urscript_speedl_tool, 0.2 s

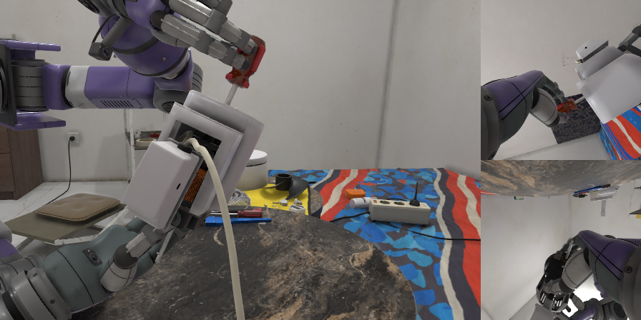R -60 136 342, 72 -69 2, 22 26 94, 75, tips 23 4 124, 21 95 125, 4 94 125, -13 93 122. L -2 -25 367, 89 45 1, -5 7 100, 19, tips 14 -30 124, 24 -64 125, 7 -64 124, -10 -43 55. Camera 375, 0 23 97, 100 -2 0

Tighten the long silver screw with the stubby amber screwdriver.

speedl(in_tool([0.000, 0.002, 0.001, 0.00, 0.00, 0.00]), a=5) # right
rq_move(94) # right
set_thumb([0.000, 0.000, 0.000]) # right
set_index([0.000, 0.000, 0.000]) # right
set_middle([0.000, 0.000, 0.000]) # right
set_ring([0.000, 0.000, 0.000]) # right
speedl(in_tool([0.004, 0.007, 0.002, 0.98, -0.06, 0.10]), a=5) # left
rq_move(244) # left
set_thumb([0.000, 0.000, 0.000]) # left
set_index([0.000, 0.000, 0.000]) # left
set_middle([0.000, 0.000, 0.000]) # left
set_ring([0.000, 0.000, 0.000]) # left
